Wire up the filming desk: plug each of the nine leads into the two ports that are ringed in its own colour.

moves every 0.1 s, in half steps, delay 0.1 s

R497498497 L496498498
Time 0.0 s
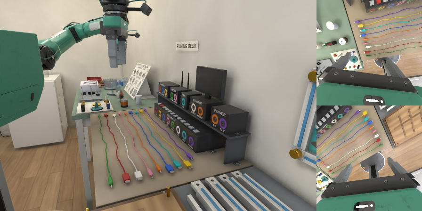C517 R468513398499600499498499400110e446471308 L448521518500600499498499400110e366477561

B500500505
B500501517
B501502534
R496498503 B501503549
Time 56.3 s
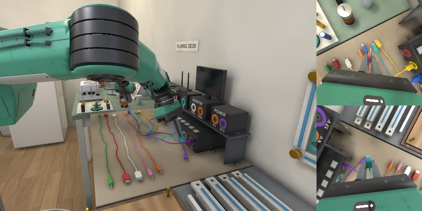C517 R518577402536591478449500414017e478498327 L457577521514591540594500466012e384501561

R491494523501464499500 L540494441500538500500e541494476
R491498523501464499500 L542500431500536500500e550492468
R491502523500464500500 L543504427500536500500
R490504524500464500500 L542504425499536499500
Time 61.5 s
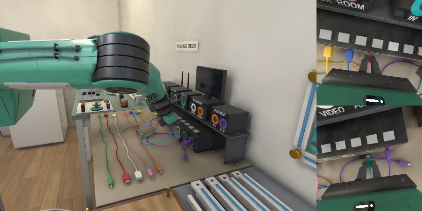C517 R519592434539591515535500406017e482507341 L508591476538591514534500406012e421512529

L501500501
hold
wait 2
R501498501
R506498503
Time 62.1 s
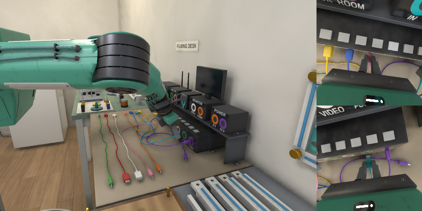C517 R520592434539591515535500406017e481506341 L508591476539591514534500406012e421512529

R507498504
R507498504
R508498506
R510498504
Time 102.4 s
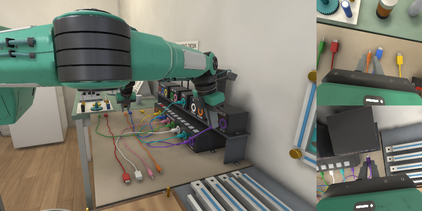C517 R547565401527596511536501407012e476501320 L449593525486590540594500534024e388512559

R506498500 L496506499
R507498501 L494510497499498501500
R506498503 L494510497
R507498504 L496510499
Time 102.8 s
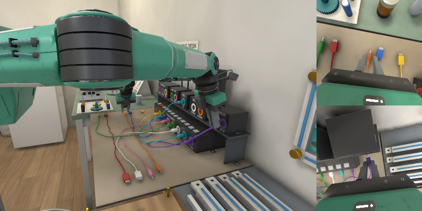C517 R549565401528596510535500406012e476501321 L448595525485591540594500534024e388512559

R507496504 L497510500
R508496503 L499510499
R510496504 L499510499
R513496504 L500510500
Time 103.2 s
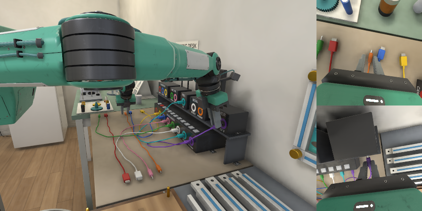C517 R550565402527596510535500406012e477502323 L448597525485591540594501535024e389514559

R517496506 L501510501
R521496507
R527498507 L500504500
R531498509
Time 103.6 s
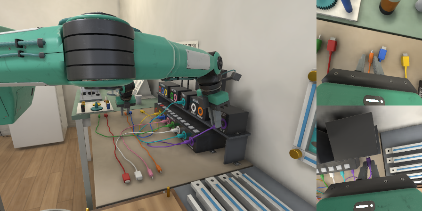C517 R550565402525596509535500406012e478502325 L448599525485591540594500535024e389515559

R501502501500500500500 L503502500
hold
R499504501 L501502501
hold
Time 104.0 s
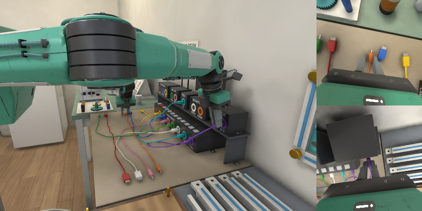C517 R551564402524597509535500406012e478502326 L448599525485590540594501535023e389515559

hold
hold
R499504501
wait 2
R499498501
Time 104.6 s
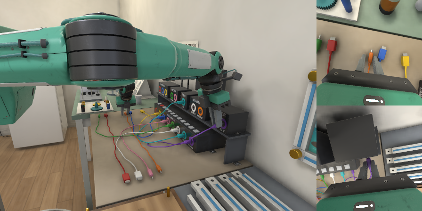C517 R551565402525596509535500406012e478502325 L448599525485591540594501535023e389515559

hold
hold
hold
R497498500500500500510
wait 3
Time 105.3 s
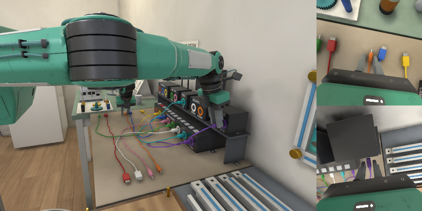C517 R551565402524597509535500406022e478502325 L448599525485591540594501535023e389515559

R500500500
R499502499500500497500
R497504500501500496500
R497502500501500496500
R499500501501500496500
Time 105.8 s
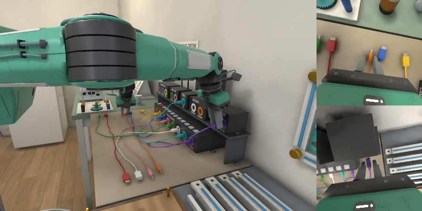C517 R551565402526596510535500406022e477502324 L448599525485591540594501535023e389515559

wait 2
R499498499
hold
R500498500
hold
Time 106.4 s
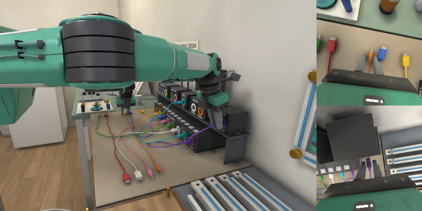C517 R551565402528596510535500406022e477502324 L448599525485591540594501535023e389515559

R500498500
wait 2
R499500501500500500478
hold
R497498500
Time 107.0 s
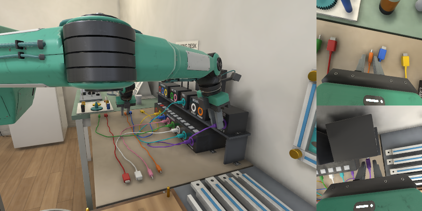C517 R551565402528596510535500406022e477502324 L448599525485591540594501535023e389515559

hold
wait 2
R500498500
R504498501
R508498503
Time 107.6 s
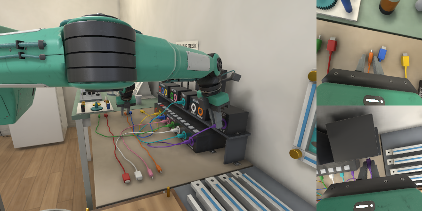C517 R551566402527596510535500407012e477502324 L448599525485591540594501535023e389515559

R513498504
R518498504
R523498506
R524498507
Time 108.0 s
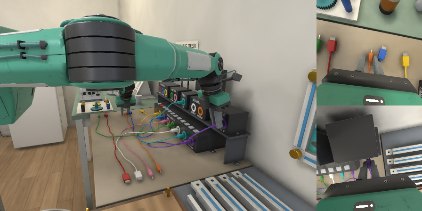C517 R551565402526596510536500407012e478502326 L448599525485591540594500535024e389515559

R527500507
R527500507
R501502501500500500500 L501500501
L503500500
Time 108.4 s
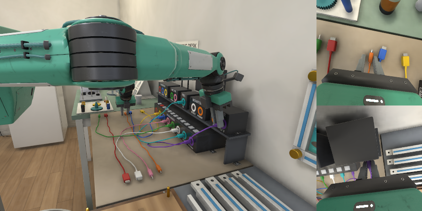C517 R552565403524597509535500407012e478503328 L447599525485591540594500535024e389515559

R501502501
hold
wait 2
R501502501
hold
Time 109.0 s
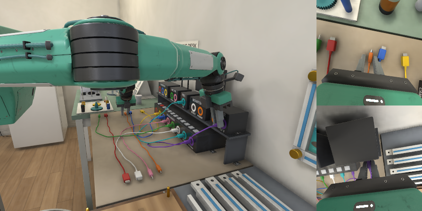C517 R552565403524597509535500406012e478502327 L448599525485591540594501535023e389515559

hold
R499498499500500500500
hold
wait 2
R497498500500500500520 L499500501500500500477
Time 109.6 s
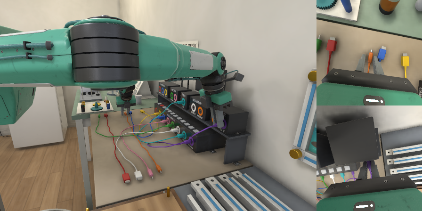C517 R552565403524597509536500407012e478502327 L448599525485591540594501535023e389515559

hold
hold
hold
R496492499501502499500 L499494499500502500500
